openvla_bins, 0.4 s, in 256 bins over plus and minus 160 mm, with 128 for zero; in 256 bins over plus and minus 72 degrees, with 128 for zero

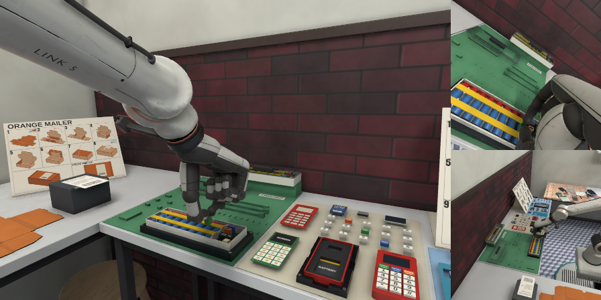R -32 141 579, 2 98 21, 59 -18 79, 0, tips 24 52 155, 26 79 157, 10 64 89, -14 61 80, -31 59 73. Base. Camera 309, -3 -98 -20

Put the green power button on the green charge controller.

142 137 109 128 129 129 0 128 128 128 128 128 128 128 128 128 128 128 128 128 128 128 128 128 128
